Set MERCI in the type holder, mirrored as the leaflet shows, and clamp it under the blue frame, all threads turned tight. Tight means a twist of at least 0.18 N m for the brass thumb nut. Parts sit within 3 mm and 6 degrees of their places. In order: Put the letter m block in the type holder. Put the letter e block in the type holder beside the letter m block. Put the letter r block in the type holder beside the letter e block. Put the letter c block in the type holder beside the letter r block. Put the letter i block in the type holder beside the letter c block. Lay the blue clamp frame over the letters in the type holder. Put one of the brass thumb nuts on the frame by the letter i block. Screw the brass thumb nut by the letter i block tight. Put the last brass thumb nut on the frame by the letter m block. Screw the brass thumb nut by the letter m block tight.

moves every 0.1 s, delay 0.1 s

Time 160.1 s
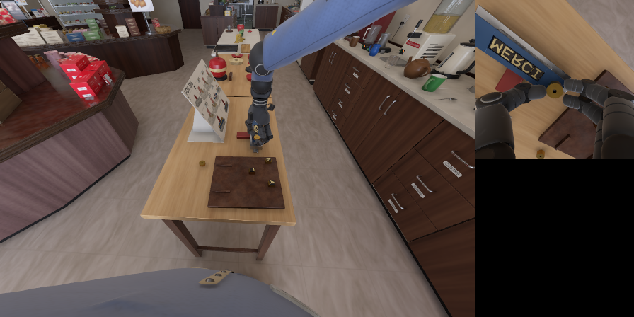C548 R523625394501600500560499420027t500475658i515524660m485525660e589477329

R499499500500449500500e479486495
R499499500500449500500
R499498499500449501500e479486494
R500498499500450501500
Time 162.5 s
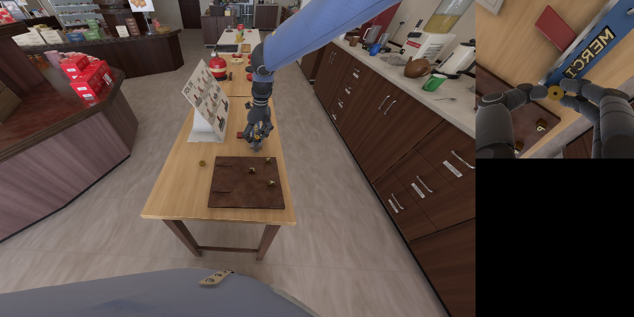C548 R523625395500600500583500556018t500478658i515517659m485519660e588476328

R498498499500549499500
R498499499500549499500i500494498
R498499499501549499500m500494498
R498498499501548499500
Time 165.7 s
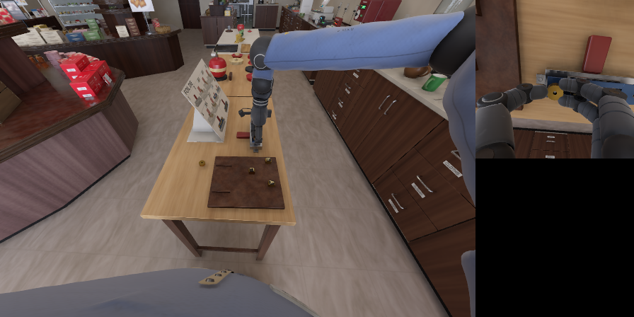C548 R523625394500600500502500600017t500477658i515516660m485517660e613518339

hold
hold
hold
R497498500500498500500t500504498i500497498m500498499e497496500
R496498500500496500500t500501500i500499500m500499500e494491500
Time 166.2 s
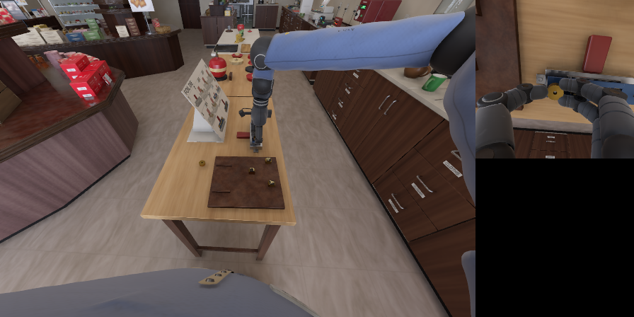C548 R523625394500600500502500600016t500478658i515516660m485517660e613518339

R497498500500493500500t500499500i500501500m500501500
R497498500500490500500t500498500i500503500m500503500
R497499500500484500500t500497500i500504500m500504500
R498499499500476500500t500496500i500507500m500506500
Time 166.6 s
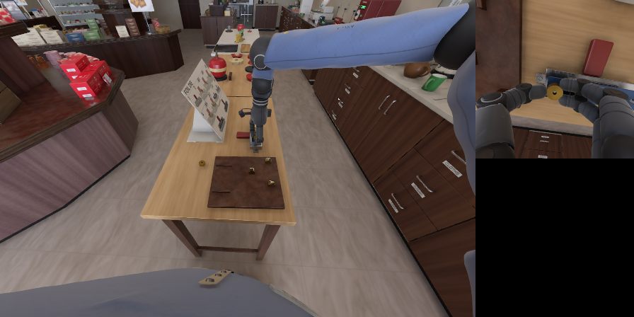C548 R523625395500600500492500600021t500475659i515517660m485519660e612515339

R499499499500465500500e495490499
R499499499500457500500t500499500
R499498499500453500500t500502500
R500499499500453500500e494488498
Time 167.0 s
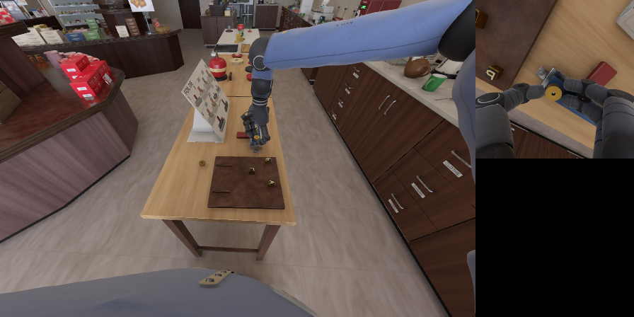C548 R523625395500600500444500583030t500472659i515524660m485524660e610511338

R499498500500453500500
R499499499500453500500e494486497
R499499499500453500500
R499499499500453501500t500501499e493486497
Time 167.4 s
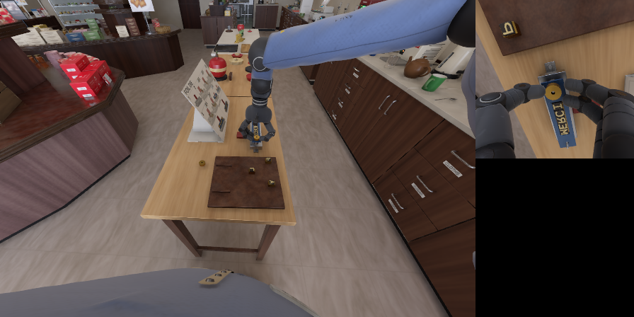C548 R523625395500600500406501533029t500473659i515524660m485525660e607504337

R499499500500453501500
R498498500500452500500
R499498500500452500500e489485497
R499499499500451500500t500501500
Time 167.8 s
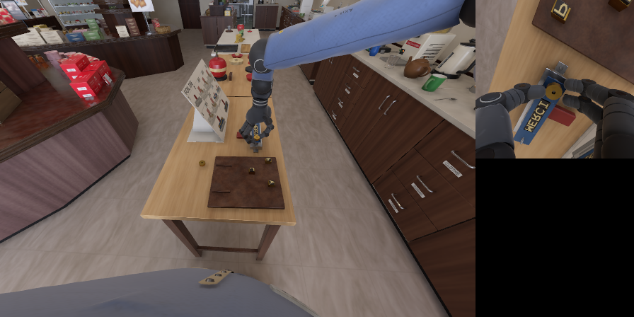C548 R523625395500600500412500453029t500473659i515524660m485525660e604497335

R499499499500450500500e489484496
R499499499500450500500
R499498499500451500500e488484496
R500499499500451501500
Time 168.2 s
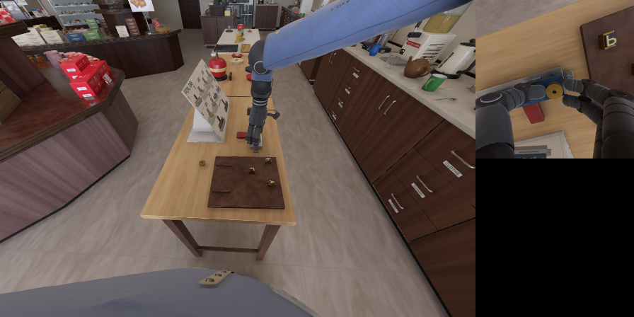C548 R523625395501600500460500408028t500474659i515524660m485525660e599489333

R499498499500451501500e487484495
R499499499500450500500
R499498499500451500500
R499499499500451500500e484486495
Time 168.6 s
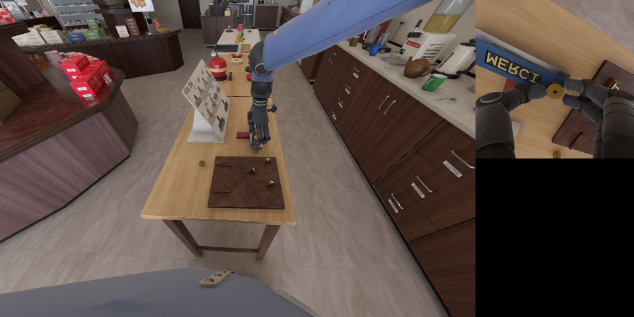C548 R523625395500600500543500410028t500474659i515524660m485525660e593481331

R500499500500451501500
R500498500500451501500e482485495
R499498499500451500500
R498499499500450500500
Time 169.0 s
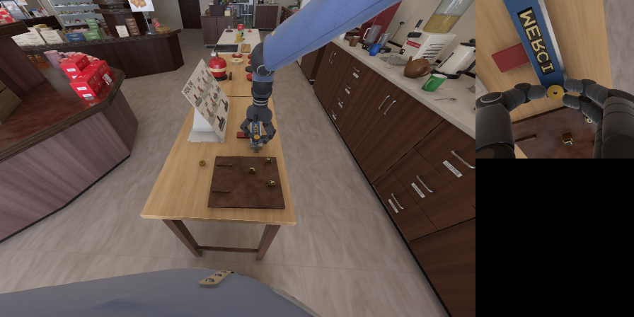C548 R523625395500600500594500465028t500474659i515524660m485525660e585474328

R499499499500449501500
R500498500500448501500e478487493
R500499499500449500500
R499499499500449500500
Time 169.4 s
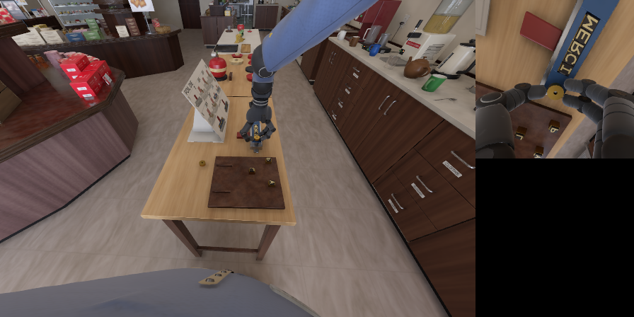C548 R523625395500600500591500541028t500474659i515524660m485525660e575467325

R499499499500449500500
R499498499500461501500
R499499499499481501500
hold
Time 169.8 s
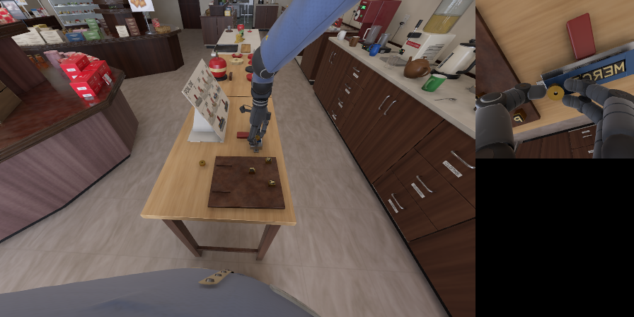C548 R523625395500600500541500591028t500474659i515524660m485525660e566462322

R499499500
hold
Rt500505500i500495500m500495500
R499498499501501499500
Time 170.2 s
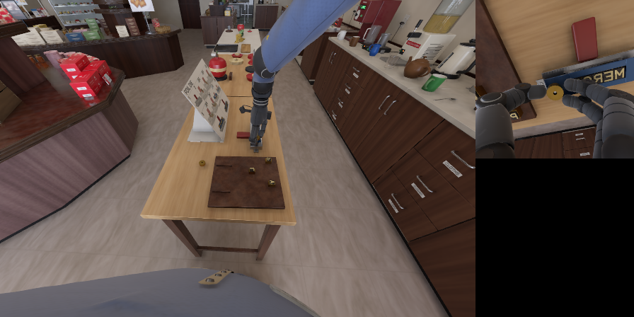C548 R523625395500600499537501593028t500475659i515524660m485524660e566462322

R500498499501502499500i500495500m500495500e508505504
R500498499500503500500t500498500i500495500m500495500e515509506
R500499500500509500500i500495500m500499500e522513509
R498499499500519500500t500503498i500498499m500498499e532520512
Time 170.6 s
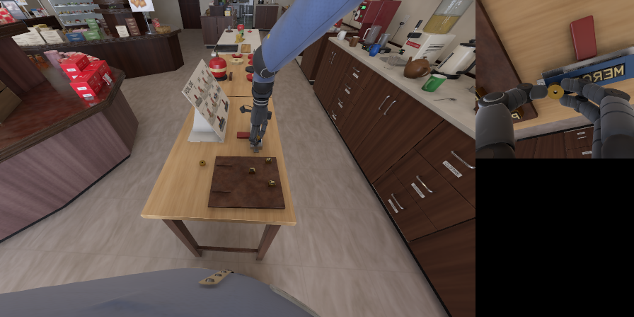C548 R523625395500600500540500592020t500477659i515519660m485519661e569463322

R498499499500530500500t500509496i500496497m500495497e547533517
R498499499500541500500t500512494i500493495m500491495e549540518
R499499499500547499500t500510495
R498498499500549499500t500510495i500492496m500491496
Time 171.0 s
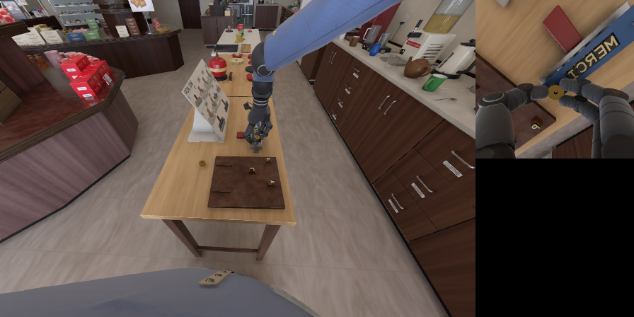C548 R523625394499600500581501558016t500479658i515517659m485518659e587475328

R498498499500550499500
R498498499500549499500
R498498498500548499500
R498498498501549499500
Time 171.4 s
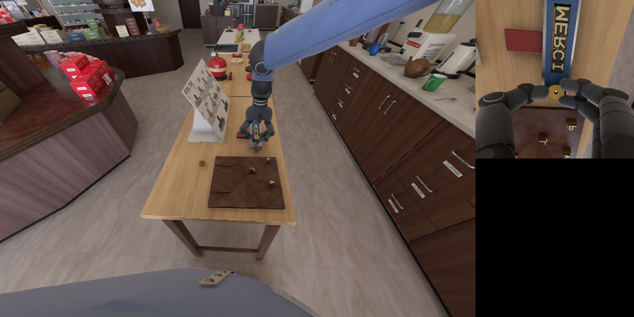C548 R523625394500600500599500486016t500479658i515517660m485517660e595483331

R498498498501549499500e511518506
R497498498500549500500
R497498498500549500500
R497498498500549499500e507517506
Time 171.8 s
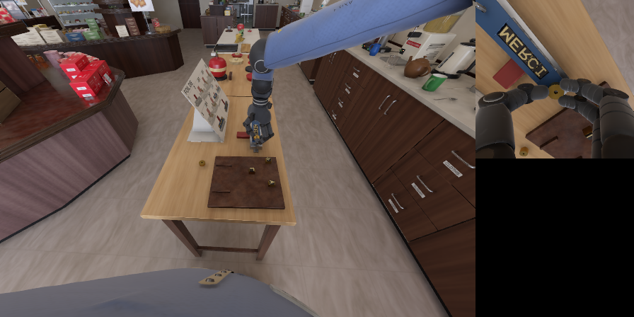C548 R523625395500600500562500421016t500479658i515517660m485517660e602492333

R497498498500548499500
R496498498500545499500e504512504
R496498498500543499500e501507503
R496498498501543499500e502510504
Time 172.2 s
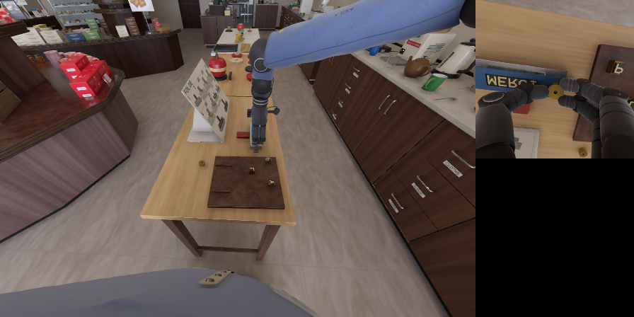C548 R523625395500600500494500400016t500479658i515517660m485516660e605498335

R496498499501546500500e505514504
R496498499500547500500e504516505
R496498499500548499500e503517506
R495497499500549499500e503516505
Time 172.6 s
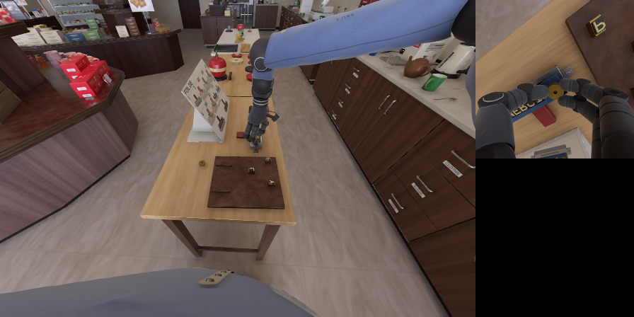C548 R523625395500600500430500428016t500478658i515517660m485516660e608503336

R495497499500548500500e504516504
R495497500500546500500e503515504
R496497500500546499500e502516505
R496497500500547499500e502514504
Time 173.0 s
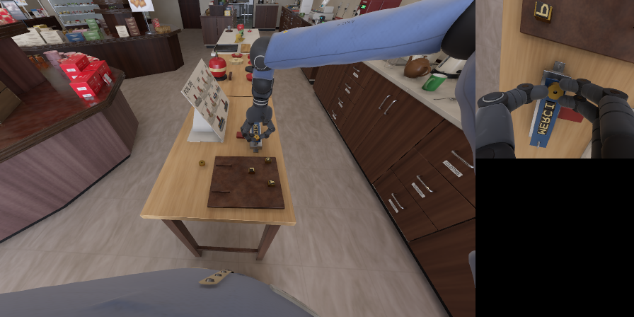C548 R523625395500600500400500494016t500478658i515516660m485516660e610510338

R496497500500547500500e502512503
R496497501500547500500
R496497501500546499500
R496497501501544499500e501508502
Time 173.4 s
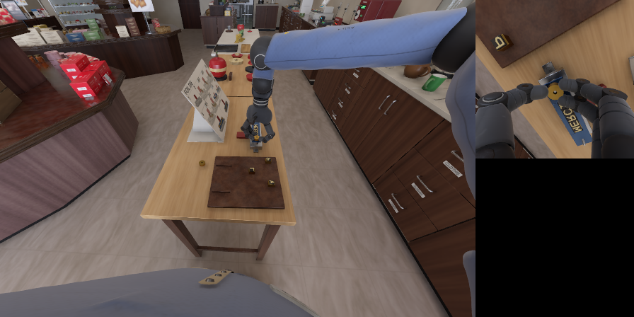C548 R523625394500600500421500562016t500478658i515515659m485517660e612516339

R497497501501544500500e497493499
R498497501500545500500e498494499
R499499499500500500500t500511494i500497497e499502501
hold
